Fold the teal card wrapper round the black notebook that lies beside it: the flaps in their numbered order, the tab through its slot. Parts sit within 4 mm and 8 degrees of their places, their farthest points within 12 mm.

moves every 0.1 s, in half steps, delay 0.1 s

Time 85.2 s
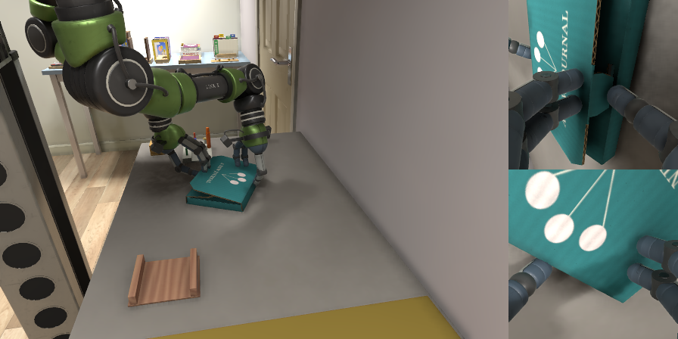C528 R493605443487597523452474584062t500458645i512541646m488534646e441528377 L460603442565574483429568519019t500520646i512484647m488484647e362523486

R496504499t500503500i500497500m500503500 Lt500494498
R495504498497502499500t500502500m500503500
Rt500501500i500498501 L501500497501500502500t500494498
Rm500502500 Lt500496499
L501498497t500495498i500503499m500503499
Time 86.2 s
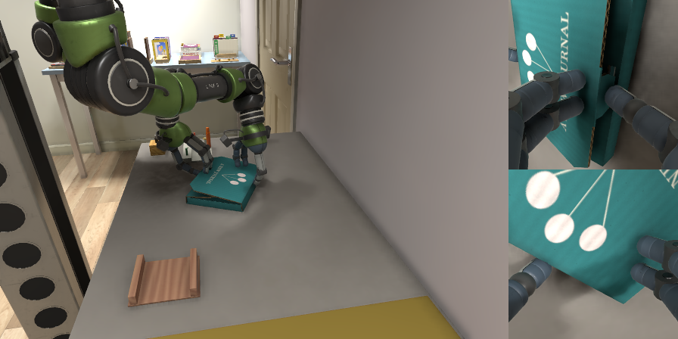C528 R493605443487597522452475584064t500458645i512541646m488537646e442528377 L461603442558580484423560521015t500518645i512486646m488486645e367525482

Rt500503500i500497500 L506498498t500494498
Rt500502500m500501500
Ri500498500
Rm500502500
hold
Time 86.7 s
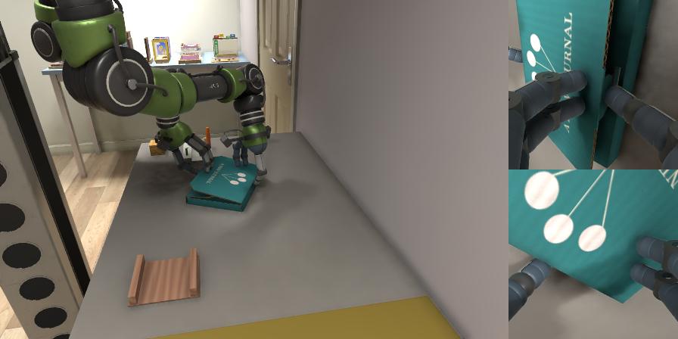C528 R493605443487597523452474584064t500457645i512541646m488537646e441528377 L462602442559579483424562521014t500518645i512487645m488487645e367525482

Rt500503500m500501500
Rt500504500i500497501m500499500 L502500499501498504500
R495504498497502499500t500505500 L502502499503498509500
L504504499505500515500
R496504499495502498500t500504500 L504504499505500520500
Ri500497500 L506502498505500520500i500501500m500501500
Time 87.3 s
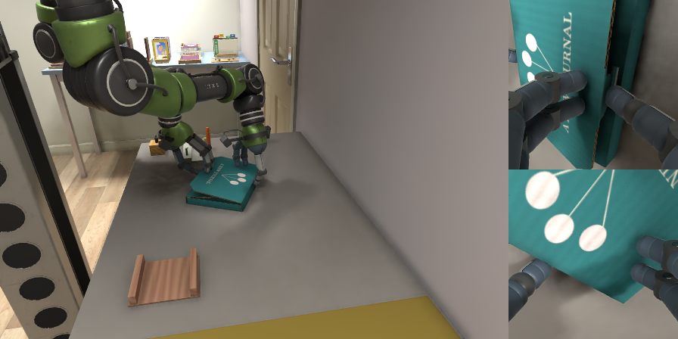C528 R492605443488597522452475584064t500458645i512541647m488537646e441528377 L462603442555582485421557522014t500518645i512486645m488487645e369526481

R496504499495500498500t500503500 L506502498505500520500
Ri500498500 L503502497506500517500
Rt500502500m500501500 L503502497506500517500
R495504498497502499500
L504500499503500508500
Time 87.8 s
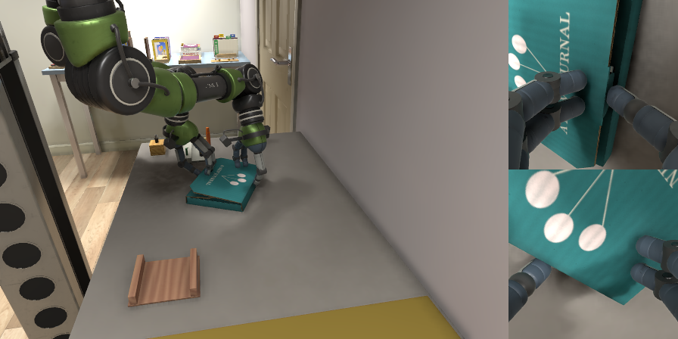C528 R492605443489597520451477584064t500458645i512541646m488537646e442528378 L462603442544589488414545524015t500519645i512486645m488487645e375527478

Rt500503500
Rt500504500i500497500m500499500
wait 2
L499502498501500504500
R497504497 L497502499501500508500
R497506497497502499500i500498500 L496502499501500510500
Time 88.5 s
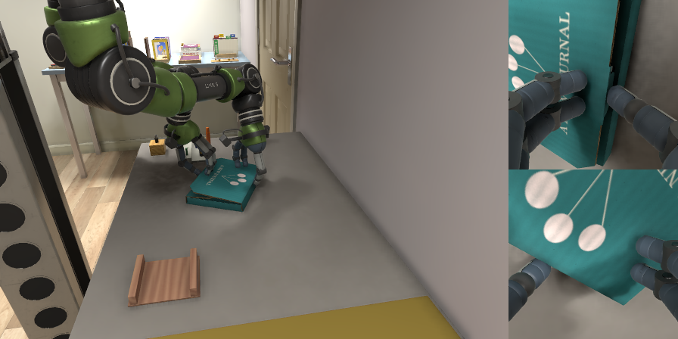C528 R492605443489598519451478584064t500458645i512541646m488537646e442528378 L462603442542590489413543524015t500519645i512487645m488487645e377528477

R499506496t500503500 L496502499501500510500
R501508496503502501500m500501500 L496502499
R504510494508502506500t500502500 L496502499501500504500
R504514494516502509500t500501500
R506514492520502510500i500498500m500501500
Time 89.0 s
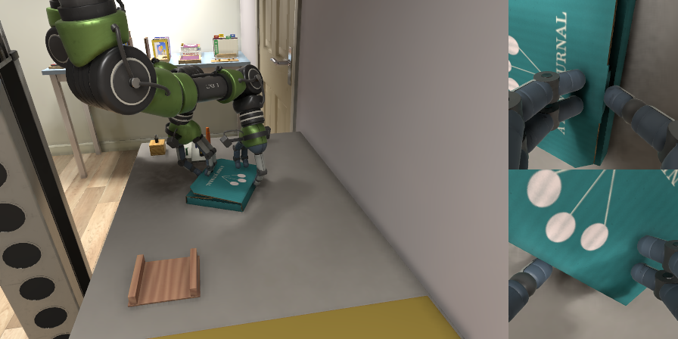C528 R493606442488597520452476584064t500459645i512542646m488538646e442528378 L462603442537592490411538524014t500517645i512485646m488485646e379528476

R504512492518502509500 Lt500497499
L500500500
Rt500501500i500496500m500498500 Lt500498500
Rt500502500i500495500m500497500 Lm500502500
R497502499t500503500m500496500 Li500501500
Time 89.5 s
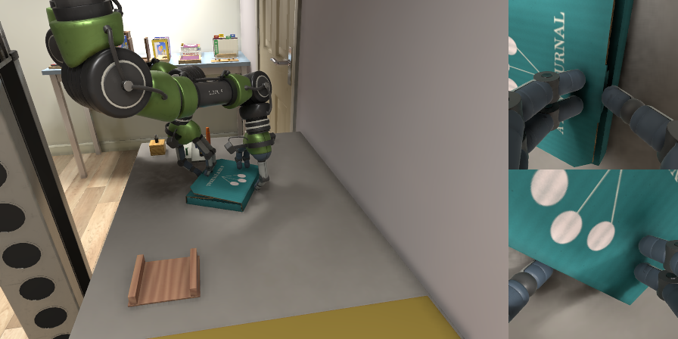C528 R494607442483594530454465581065t500459645i512543646m488540646e441529375 L462603442536593490411538524013t500515644i512485646m488485646e379528476

Li500501500
Rt500502500 L496498501498500488500t500499500i500499500m500501500
R497502499497500499500m500497500 L494494500493500473500t500502500i500498500m500498500
Rt500501500m500498500 L492490501491500461500t500504500i500496500m500496500
R497504497i500496500 L492488501488500458500i500496501
R497504497 L494490500491500467500m500497500
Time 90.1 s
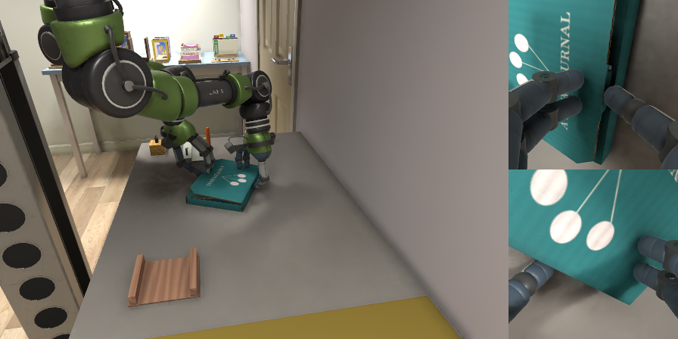C528 R494607442483594530453465581064t500460645i512542646m488539646e441529376 L461602442550585487418552523017t500518645i512483646m488483646e373527479

Rt500501500 L499494498
R495504498 L508496497i500499500
Rt500501500 L511496496
R493504498 L511498496
L509498497
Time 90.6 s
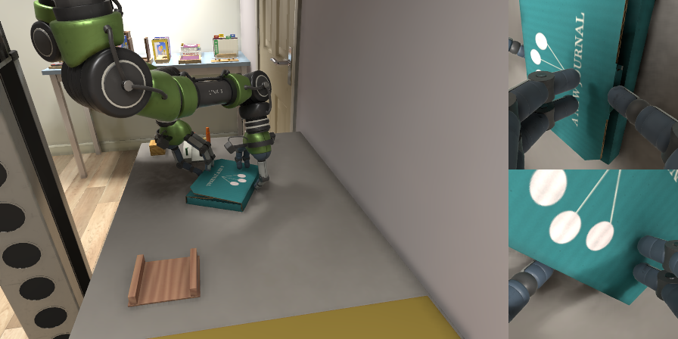C528 R494607442483594530454465582064t500460645i512542646m488539646e441529375 L462601442559579484424561521022t500521645i512481647m488481646e367525482

R491504499497500499500i500497501 Lt500499500
L506500498499500498500
Rt500501500 Lt500497500
hold
Lt500496500
Lt500495500
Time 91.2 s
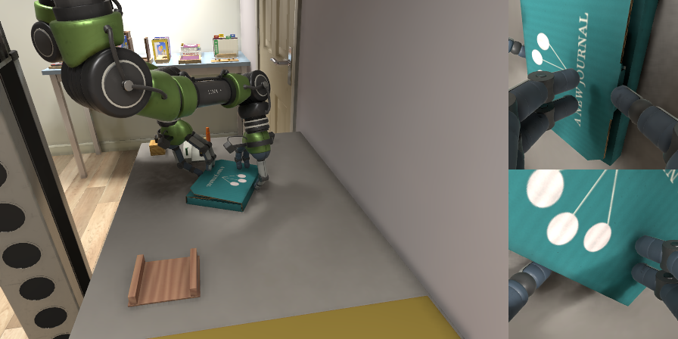C528 R493607442483594530453466582064t500458645i512540646m488538646e441529375 L463601442559579484424561521024t500523646i512481647m488481646e367525482

Lt500494499
L505498496
R494504496500500500500 Lt500494499
R494504496501500502500 L508498497t500494499
R494504496503500503500 L509498497t500493498
hold
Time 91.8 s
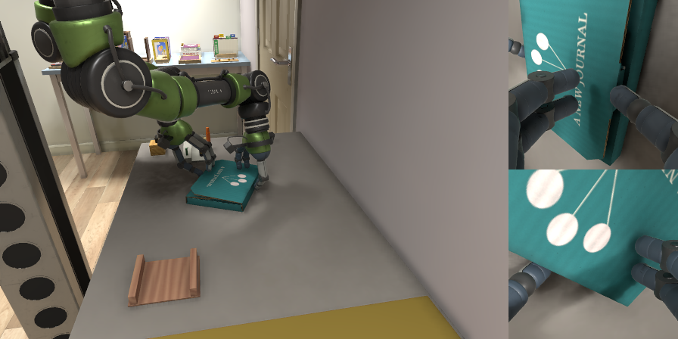C528 R493607442483594530453466581064t500458645i512540646m488537646e441529375 L463601442559579484424561521023t500522646i512481647m488481646e367525482

L509496495t500493498
hold
L509496497
Rt500503500i500499500
hold
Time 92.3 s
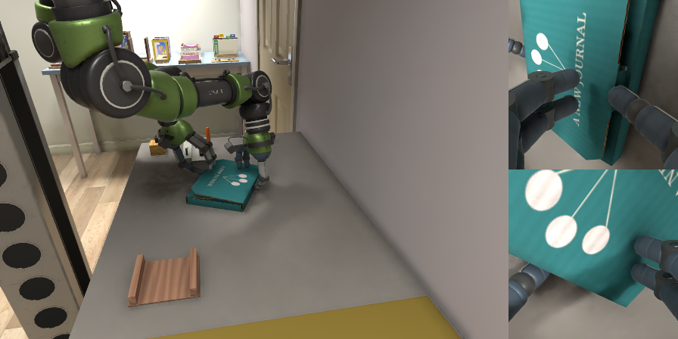C528 R494607442482593531453464581064t500458645i512540646m488537646e441529375 L463601441559579484423561521022t500521646i512481647m488481646e368525482

Lt500493498
hold
L508500497
L501504497502500506500
R494506496 L495508498505500515500
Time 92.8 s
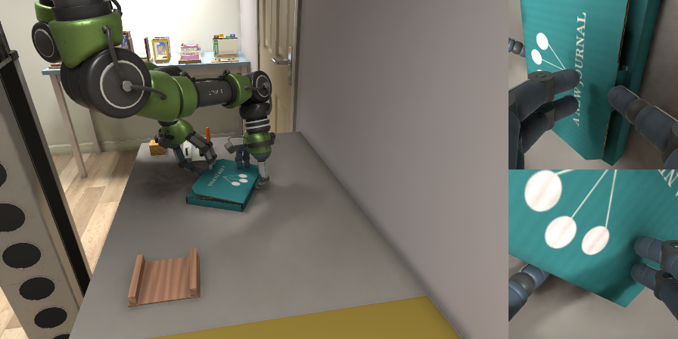C528 R494607442482593531453464581064t500457645i512539646m488537646e441529375 L463601441559579484423561521022t500520645i512481647m488481646e368525481

R496506495497500499500 L487510500506500519500
R499506496 L482508502505500515500
R497504497497502499500 L482514504505500513500t500498500
L486522503502500512500t500503501
R497504499t500501500 L494520502501500510500t500505501
